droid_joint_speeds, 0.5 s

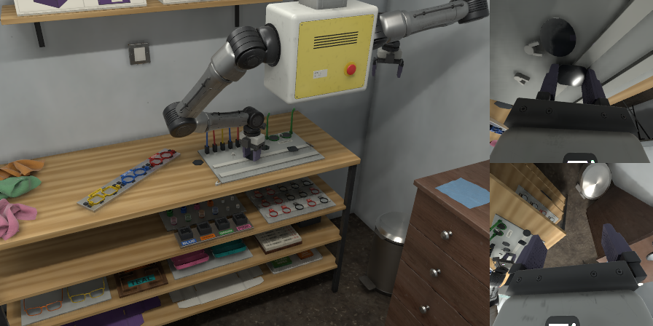R joints 53 111 -79 129 85 -64 56, 241 -520 306, 0 0 -100, -57 -82 0, 94. L joints 32 33 -88 111 33 -81 19, 274 98 27, 0 0 -100, -89 -45 0, 41. Torso joints 499. Base. Camera -1198 810 959, 78 -36 -51, -42 -91 0

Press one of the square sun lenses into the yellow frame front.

[0.00, 0.00, 0.00, 0.00, 0.00, 0.00, 0.00, 0.00, 0.04, 0.29, 0.05, 0.30, 0.08, -0.03, -0.02, 0.61, 0.000, 0.000, 0.000, 0.000]
